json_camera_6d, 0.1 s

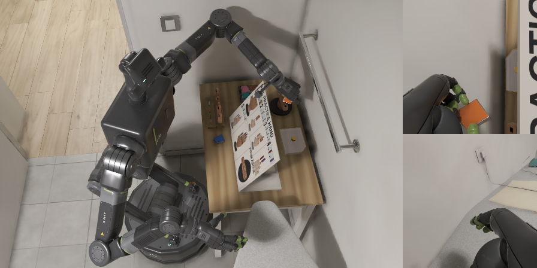R 110 319 1274, 76 -8 65, 54 62 -56, 96, tips 15 -12 123, 21 106 124, 4 106 125, -13 107 122, -28 104 102. L 397 -162 1683, 27 15 95, -78 -55 30, 20, tips 17 -22 107, 17 -70 108, 6 -45 63, -10 -43 57, -22 -42 51. Base. Camera 1525, -5 -57 -82
{"right": {"position": [0.110, 0.319, 1.274], "rotation": [0.358, -0.780, -0.514, 0.543, 0.622, -0.564], "gripper": 0.096, "thumb": [0.015, -0.012, 0.123], "index": [0.021, 0.106, 0.124], "middle": [0.004, 0.106, 0.125], "ring": [-0.013, 0.107, 0.122], "little": [-0.028, 0.104, 0.102]}, "left": {"position": [0.397, -0.162, 1.683], "rotation": [-0.571, 0.820, 0.035, -0.776, -0.553, 0.302], "gripper": 0.020, "thumb": [0.017, -0.022, 0.107], "index": [0.017, -0.070, 0.108], "middle": [0.006, -0.045, 0.063], "ring": [-0.010, -0.043, 0.057], "little": [-0.022, -0.042, 0.051]}, "base": [0.000, 0.000, 0.000]}

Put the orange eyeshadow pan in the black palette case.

{"right": {"position": [0.109, 0.319, 1.274], "rotation": [0.358, -0.779, -0.514, 0.543, 0.622, -0.564], "gripper": 0.096, "thumb": [0.015, -0.012, 0.123], "index": [0.021, 0.106, 0.124], "middle": [0.004, 0.106, 0.125], "ring": [-0.013, 0.107, 0.122], "little": [-0.028, 0.104, 0.102]}, "left": {"position": [0.390, -0.156, 1.697], "rotation": [-0.706, 0.709, 0.013, -0.679, -0.681, 0.274], "gripper": 0.005, "thumb": [0.017, -0.030, 0.104], "index": [0.018, -0.061, 0.105], "middle": [0.006, -0.044, 0.064], "ring": [-0.010, -0.043, 0.057], "little": [-0.022, -0.042, 0.051]}, "base": [0.000, 0.000, 0.000]}
